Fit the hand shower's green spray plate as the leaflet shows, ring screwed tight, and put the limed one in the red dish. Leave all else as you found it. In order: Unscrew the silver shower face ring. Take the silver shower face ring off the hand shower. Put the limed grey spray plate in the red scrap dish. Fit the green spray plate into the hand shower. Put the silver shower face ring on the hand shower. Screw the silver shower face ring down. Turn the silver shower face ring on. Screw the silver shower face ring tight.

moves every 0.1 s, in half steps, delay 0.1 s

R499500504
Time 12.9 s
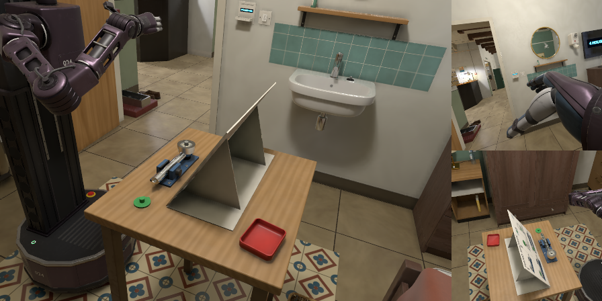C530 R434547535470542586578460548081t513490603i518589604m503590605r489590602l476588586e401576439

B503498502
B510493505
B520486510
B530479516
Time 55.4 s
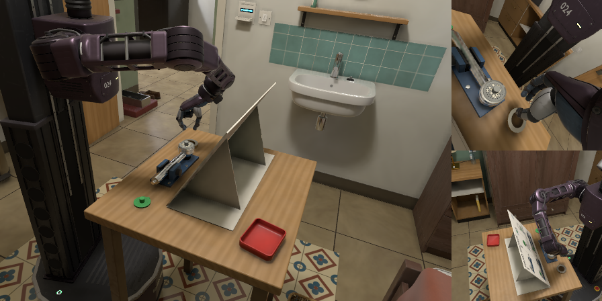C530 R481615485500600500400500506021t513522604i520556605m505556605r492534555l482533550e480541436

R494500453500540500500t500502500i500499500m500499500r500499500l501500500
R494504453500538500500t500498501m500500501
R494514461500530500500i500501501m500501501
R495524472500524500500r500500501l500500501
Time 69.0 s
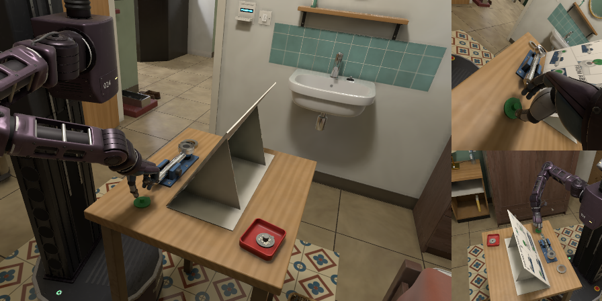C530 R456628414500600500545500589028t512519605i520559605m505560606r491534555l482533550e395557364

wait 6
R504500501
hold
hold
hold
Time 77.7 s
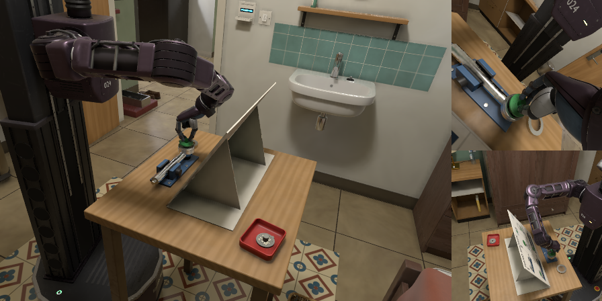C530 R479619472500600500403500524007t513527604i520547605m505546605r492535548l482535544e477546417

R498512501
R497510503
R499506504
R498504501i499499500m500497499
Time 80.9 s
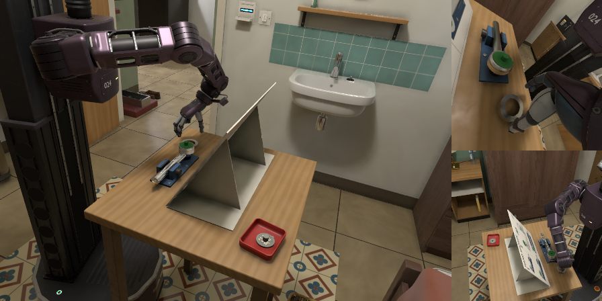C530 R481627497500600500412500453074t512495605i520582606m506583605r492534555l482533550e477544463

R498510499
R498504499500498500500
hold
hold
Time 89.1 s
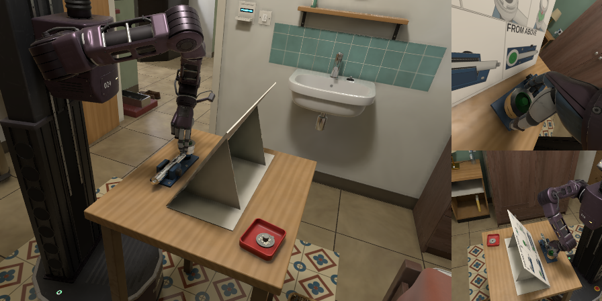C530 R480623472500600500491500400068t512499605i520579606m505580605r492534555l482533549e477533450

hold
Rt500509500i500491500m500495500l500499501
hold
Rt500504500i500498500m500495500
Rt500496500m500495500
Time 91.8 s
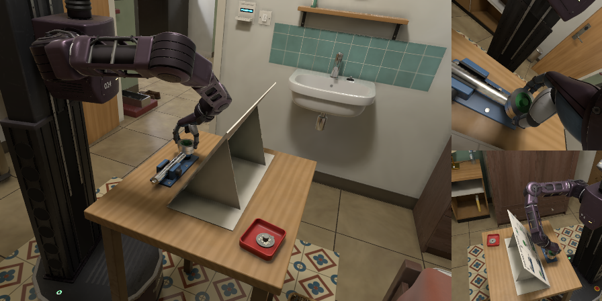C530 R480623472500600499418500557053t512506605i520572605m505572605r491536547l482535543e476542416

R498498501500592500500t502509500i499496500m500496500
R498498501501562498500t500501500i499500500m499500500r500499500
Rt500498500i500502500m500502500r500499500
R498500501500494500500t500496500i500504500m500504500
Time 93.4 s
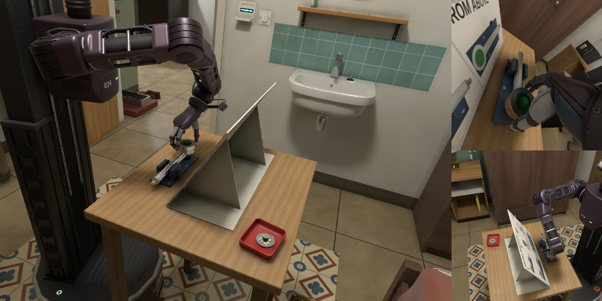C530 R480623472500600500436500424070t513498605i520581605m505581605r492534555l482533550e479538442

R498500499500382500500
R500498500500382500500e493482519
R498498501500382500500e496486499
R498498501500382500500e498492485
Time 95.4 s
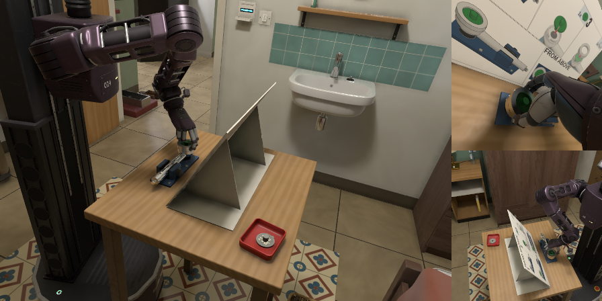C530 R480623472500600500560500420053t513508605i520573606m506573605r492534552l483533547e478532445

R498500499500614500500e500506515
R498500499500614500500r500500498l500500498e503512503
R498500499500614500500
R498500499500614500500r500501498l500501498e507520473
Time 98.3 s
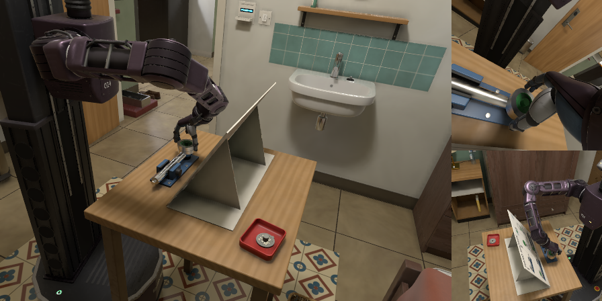C530 R480624472501600500417500555069t513498605i520580606m505581605r492534553l482533548e475545412

R498498501498380499500e524494594
R498498501498380499500e517474602
R499498504498382499500l500500501e508454608
R499500502498380499500e499452601
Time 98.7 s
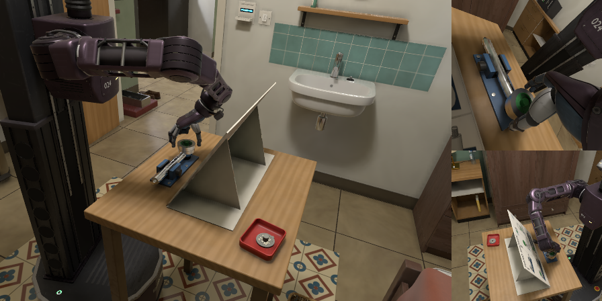C530 R480624472500600501403500476069t513498605i520580606m505581605r492534555l482533549e480545430

R498500501498380499500e491452585
R498498499498382499500
R498498499498384499500
R500498500500380500500e493478519
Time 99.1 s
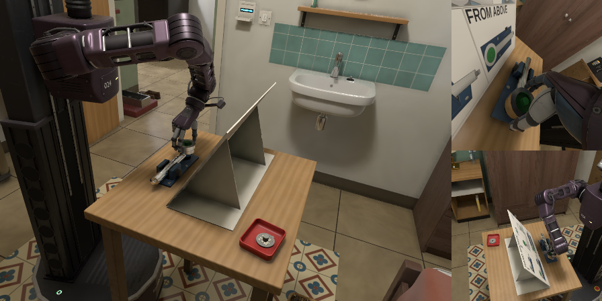C530 R480624472500600500452500412069t513498605i520580606m505581605r492534555l482533550e479536447

R498500501500382500500e497488503
R498500501501382498500e498490491
R499500502501382498500t500502500i500498500m500497500e500492477
R499498502500382500500t500505501i500499500e503498459
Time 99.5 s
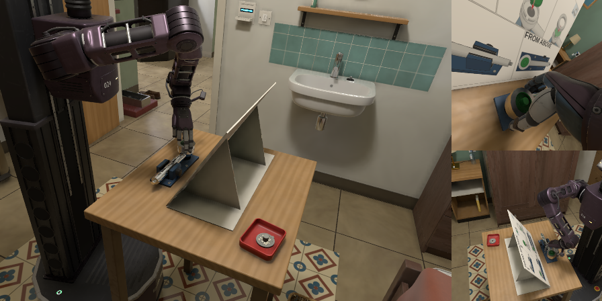C530 R480624472500600500533500406069t513498605i520580606m505581605r492534555l482533550e478533449

R499498502500382500500t500504500i500498500m500496500e504502441
R499500502502382501500i500497500m500497500
R498500501502386499500t500502500i500499500
R498500501502418499500t500502500i500498500m500496500e491490442
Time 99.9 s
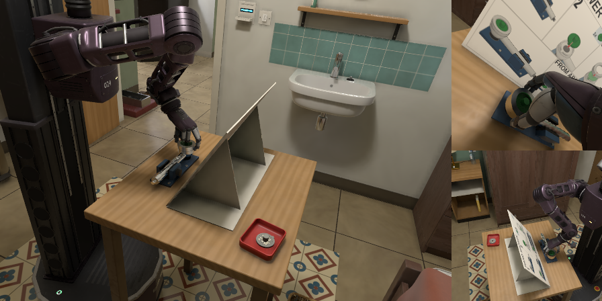C530 R480624472499600500592501462062t513503605i520577606m505577605r492534555l482533550e478532439

R498500501500450500500t500503500i500497500m500495500e496504447
R500500500500484500500m500500499
R499500502500508500500t500502500i500497500m500501500
R499500504500532500500t500502500i500502500
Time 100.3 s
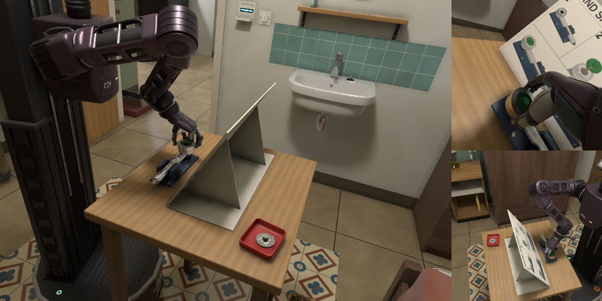C530 R480624472500600500600500501057t513505605i520575606m505575605r492534555l482533550e477531430

R499500502500554500500
R499500502500582500500t500503500i499499500m500497500e507508556
R501500502500602500500t500510500i499494500m500493500r500500498l500500498e501492579
R501498504498612499500t501517499i499490500m500490499e497486580
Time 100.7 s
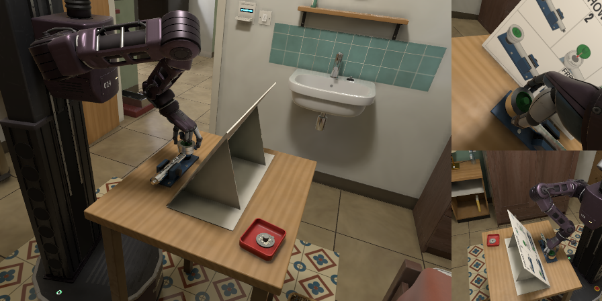C530 R479624472499600500594501467057t512506605i520576606m505575605r492534555l482533550e478534436

R501498502498614499500m500492499r500500497l501500498e496494561
R499498502498616499500t503518498i500492500m500491499l501500498e498500543
R500498500498616499500r499500498e499504525
R500498500498616499500t504517498r499500498l500500498e502508509
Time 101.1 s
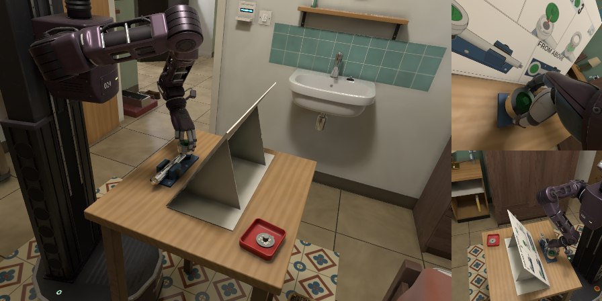C530 R479624472499600500543501410053t511508605i520573606m505573605r492534552l483533548e478533448

R500498500501614498500r500500498l500500498e503510497
R500498500501614498500
R500498500500616500500r500500498l500500498
R500498500500616500500
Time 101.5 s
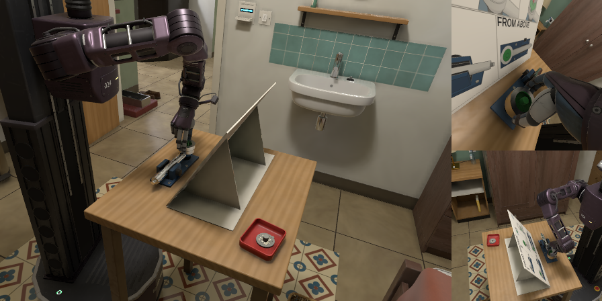C530 R479624472500600501466501406053t512507605i521573606m506573606r492534550l482533545e478535448

R501498498500616500500e507532436
R501498498500616500500i499492499r500501499l500501499
R499498498500616500500
R498498499500616500500e490514414
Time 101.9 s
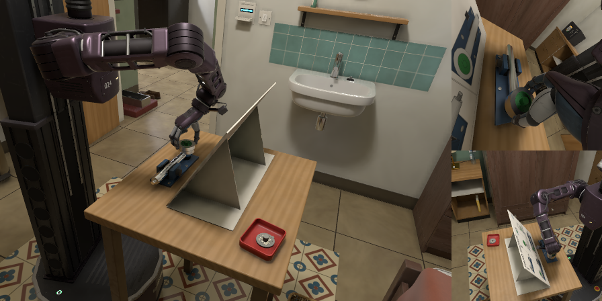C530 R480624472500600500409500459053t513507605i520573606m505572606r492534549l482533544e480541436

R498498499500616500500e483528396
R498498499500616500500t502519498i499493500m500493498r500501499l500501499
R498498499500616500500
R498498499500614500500
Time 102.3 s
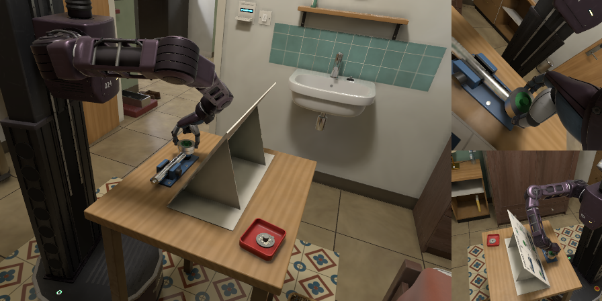C530 R480624472501600500407501537053t512507605i520572605m505572605r492535548l482534543e477544418

R496498501502612501500t503514499i499495500m500495499
R496496501502584501500t501505500i500498500m500498500
R496496501502548501500t500499500i500501500m500501500
R498498501500510500500t501497500i500504500m500503500
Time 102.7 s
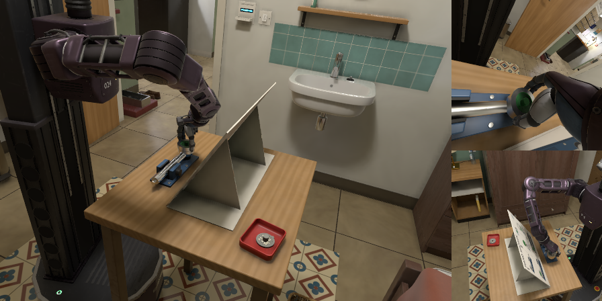C530 R480624472500600500458500591054t510506604i520573605m505573605r492535547l482535543e471539405

R498498501500480500500t502495500i500506500m500506500r500500501l500499501
R499500502500438500500t503493500i500507500m500508500l501498502
R499500502501404498500t502494500m500506500r500499505l501498505
R499500502500386500500t501497500m500503500r500499504l500500504
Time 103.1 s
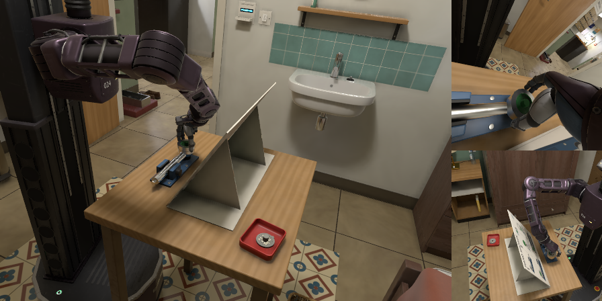C530 R479624472500600500444500583065t512501604i520578605m505578605r492535548l482534544e472541407

R499500502500380500500l500500503
R499500502500380500500r500500502
R499500502498380499500l500500501e523500589
R499500504499380498500r500500502l500500501e516474600
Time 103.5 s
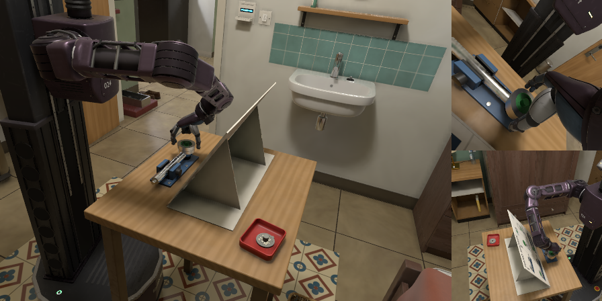C530 R480624472500600501401500517071t512498604i520581605m505581605r492534552l482533548e478547421

R499500504499380498500l500500501e508454608
R498498501498382499500r500500502l500500501e498448599
R498498499498382499500e492454583
R498498499498382499500l501500501
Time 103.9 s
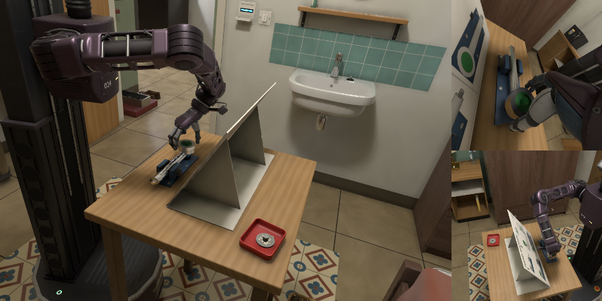C530 R480624472500600501421500438071t512498604i520581605m505581605r492534554l482533549e480540440

R500498500500382500500
R500498500500382500500e493482525
R498500501500382500500e496486505
R498500501501382498500e498490491
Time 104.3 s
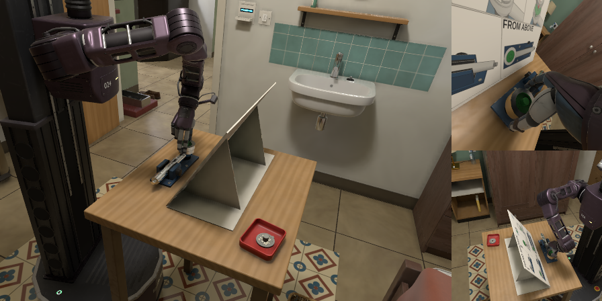C530 R480624472499600500492500400071t512498604i520581605m505581605r492534555l483533550e478534449

R499500502501384498500t500501500e500494477
R499500502500384500500t500506501i500497500m500497500e502498461
R499500502500384500500t500505500i500495500m500495500e503502443
R499500502502384499500t500501500i500499500m500499500
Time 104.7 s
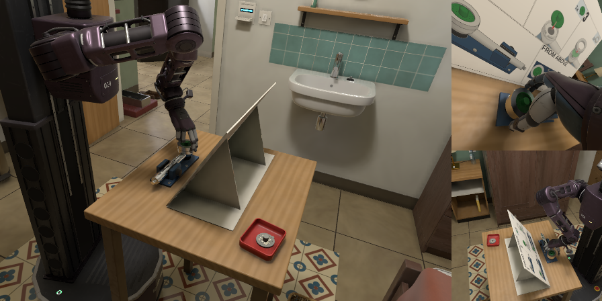C530 R480624472499600500569500428069t513499605i520580605m505581605r492534555l483533550e478533445

R498498501502388499500t500505500i500498500m500498500
R498498501500416500500t500503500i500495500m500495500e492490440
R498498501500450500500i500495500m500495500e496506445
R500500500502478501500t500503500i500495500m500495500
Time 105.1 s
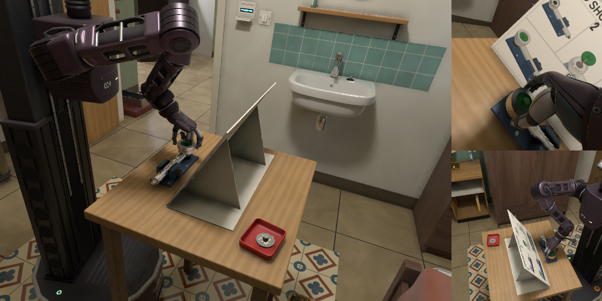C530 R479624472500600500600500493059t513504605i520576605m505576605r492534555l483533550e477531434

R499500502i500501500m500501500
Rt500504500i500497500m500497500
Rt500511499i500494500m500494499r500500498l500500498
Rt501517499i499490500m500490499
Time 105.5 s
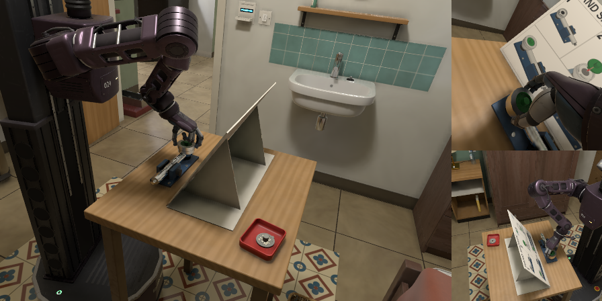C530 R480624472500600500600500503056t513506605i520575605m505575605r492534555l483533550e477532429

R499500502500504500500r500500497l500500498
R499500502498508499500t501518498i499488500m500489499l500500498
R499500502498522499500r499500498
R499500502500542500500t502518498r499500498l500500498
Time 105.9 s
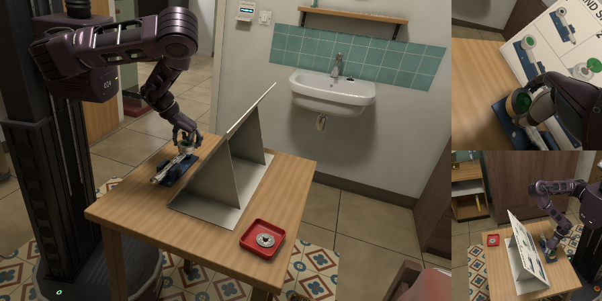C530 R480624472500600500600500500053t512507605i520573605m505573605r492534552l482533547e477532430

R499500502500568500500i499490499r500500498e507508550
R499500502500592500500e505498574
R499500502498608499500r500500498l500501498e501492581
R499500502498614499500e498498568
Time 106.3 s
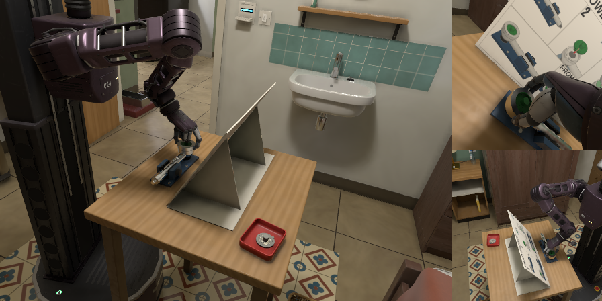C530 R480624472500600501591501458053t512507605i520572605m505572605r492534550l482533545e478533438

R498500501498614499500e497500549
R498500501500616500500t502519498r500501498l500501499e497504532
R499500502500614500500e500506515
R499500502500614500500e503512503
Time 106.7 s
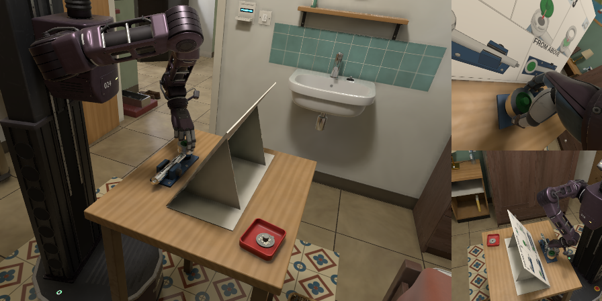C530 R480624472500600500533500406053t513507605i520572605m505572605r492534549l482535544e478533449

R498500501500612500500
R498500501500614500500e507518475
R498500501500612500500
R499500502500612500500e508530442
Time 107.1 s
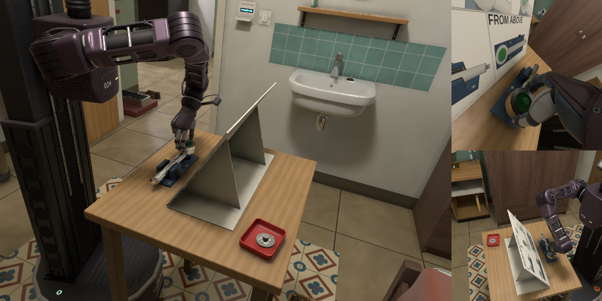C530 R480624472501600500455501411053t513507605i520572605m505572605r492535547l482535543e479536447

R498500499500612500500
R498500499502614501500
R498500501500614500500
R498500501500612500500e488522408
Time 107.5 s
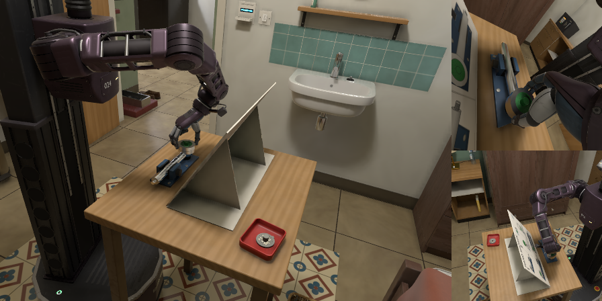C530 R480624472501600500405501470053t513507605i520572605m505572605r492535547l482535543e480541435

R498500501500614500500
R498500499502614501500
R498500501502614501500
R498500501500612500500
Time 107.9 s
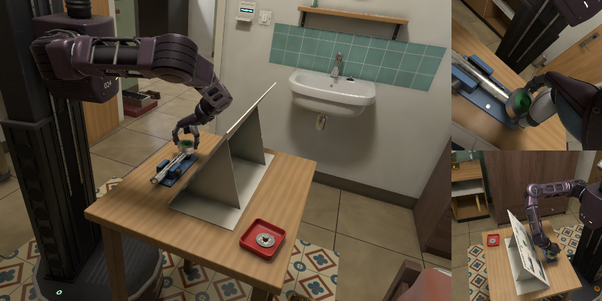C530 R480624472500600500412501547053t513507605i520572605m505572605r492535547l482535543e476543417

R498498501500596500500t501510499i499495500m500496499
R498498501500564500500t501500500i500501500m500499500
Rt500498500i500502500m500502500
R498500501500494500500t501496500i500504500m500504500
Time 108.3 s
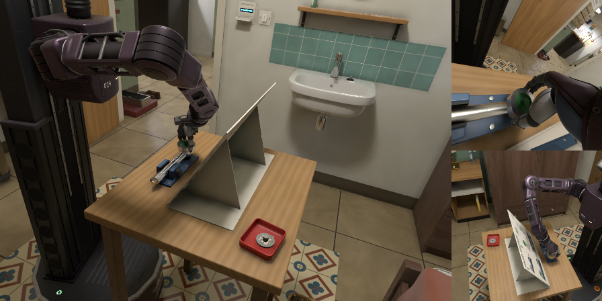C530 R480624472500600500459500591054t512506604i520573605m505572605r492535547l482535543e471538407

R498500501500458500500t501493500i500508500m500509500r500500501l500500501
R499500502500418500500t501493500l500500503
R499500504500392500500t500496500i500504500m500504500r500499505l500498504
R499500504500382500500r500499504l500499502
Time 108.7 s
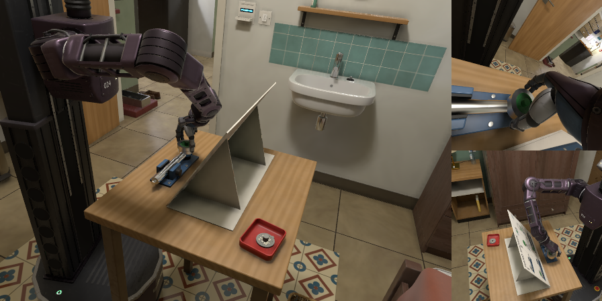C530 R480624472500600500437500578069t513499604i520580605m505580605r492535548l481535544e473541409

R499500502500380500500l501498503
R498500501500380500500r500500502
R498500501498380499500l501499502
R497498503499380498500r500500502l500500502e511474594
